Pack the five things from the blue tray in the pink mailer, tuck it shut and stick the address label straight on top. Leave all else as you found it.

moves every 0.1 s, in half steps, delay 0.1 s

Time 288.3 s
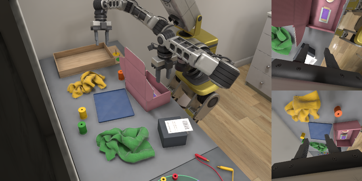C541 R445668544501588453587523544048e480642629 L526674467500600500586500550047e573628413

L525454434
L513478466
hold
hold
hold
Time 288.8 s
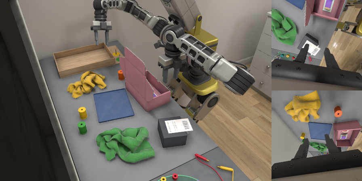C541 R445668544501588453587523544048e480642629 L531664454500600500587500550047e584633411

hold
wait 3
B498500496
B493500485
B486500470
R500498503 L500500503 B478501455
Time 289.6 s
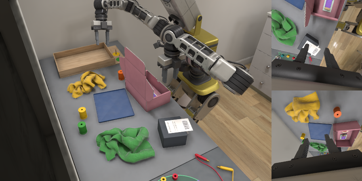C541 R446669547500588453587523543048e483642631 L531664455500600500587500549047e583632411

R502498504500502500500 B472502444
B469502435
R502500501 L500500500 B467502431
L499500502 B467502430
B468502434
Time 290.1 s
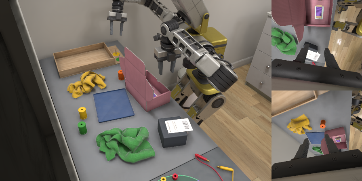C541 R466668579489588454595523522048e520642652 L528664471500600500596500529047e570632416

B472502441
B477501451
B484501465
L498500499 B491500481
R497500497 B496500497
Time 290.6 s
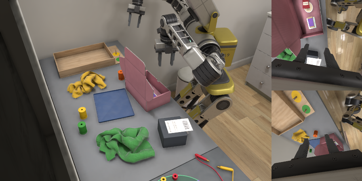C541 R490668604480588457597523502048e558642665 L530664486500600499600500509047e558632424

R495500496 L500500497 B495500512
B489500528
B482499542
R503500500502498501500 B476499554
R501500498 L501500498 B472498562
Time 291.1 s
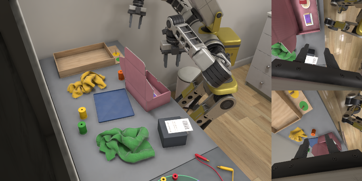C541 R491668596483588456597523509048e555642662 L538664481500600500599500515047e572632421

B470498569
B469498572
B469498571
B471498567
B474498560
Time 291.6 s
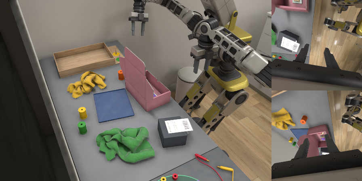C541 R497668569495589454591523534048e542642649 L572664470500600500592500540047e620633421

B479499550
B484500537
B490500523
R499500502
R497502503 L496500502
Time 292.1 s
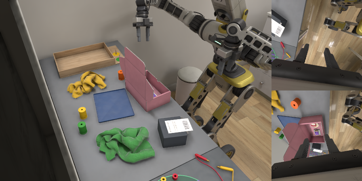C541 R505668553503589454584523549048e535642639 L596664468500600500584500555047e651633427

hold
R500500500
hold
hold
R494500498 L493500499
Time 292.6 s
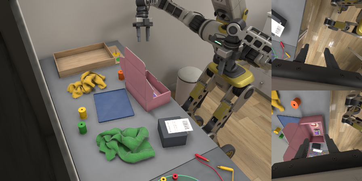C541 R504668553503588453584523549048e535642640 L595664468500600500584500555047e650632428

R469504478 L454504495505502507500
R439508458500500500503 L413510491508504512500
R421510447 L393512486510504516500
R421508447 L390510487508502518503e451498502
R424506447 L391510488508502518500e451498505
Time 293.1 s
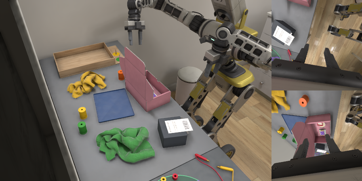C541 R491670544503589454584523549051e529639630 L577666466491599505585505553047e642633427

R423508449500500500500 L391510488510504516500e447502507
R423508449 L391510488510504516500
R428506451 L391510488508504518500
R455504469497500500500 L391510488510504519500
L391508488510504519500
